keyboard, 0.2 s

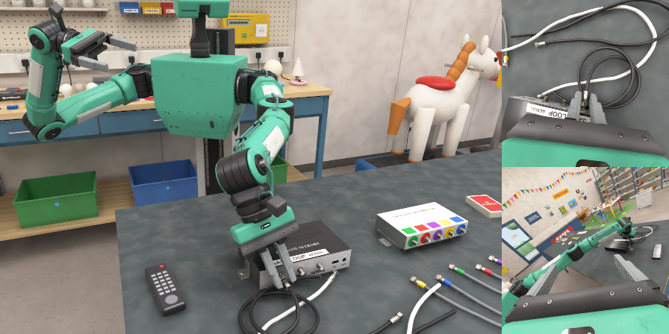R -331 114 956, 94 19 -29, -34 31 -89, 110. L 66 450 536, 38 87 -31, -90 27 -35, 17. Camera 492, 1 40 92, 100 -1 0

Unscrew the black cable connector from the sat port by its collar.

L> d2 f1 w1 k2 q1 j12
